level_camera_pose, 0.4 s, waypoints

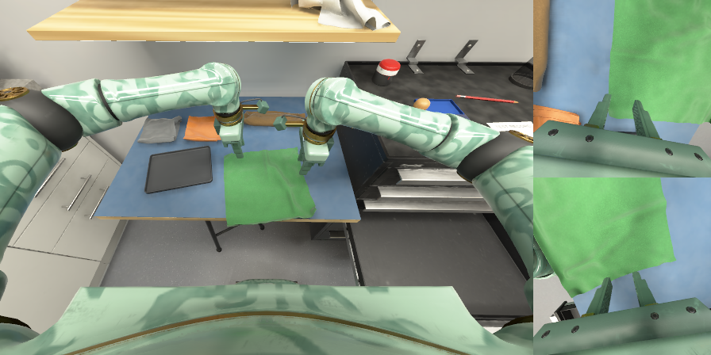R 104 412 301, -7 100 4, -1 -4 100, 37. L -82 420 368, 7 100 4, 0 4 -100, 39. Base. Head 0 58. Camera 1301, 0 85 53, 100 0 0
R526603325493600504499496600037 L479605342507600504500504400039 B500500500 E500500

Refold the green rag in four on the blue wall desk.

R524606341493600505499495600040 L472607345504600505500505400040
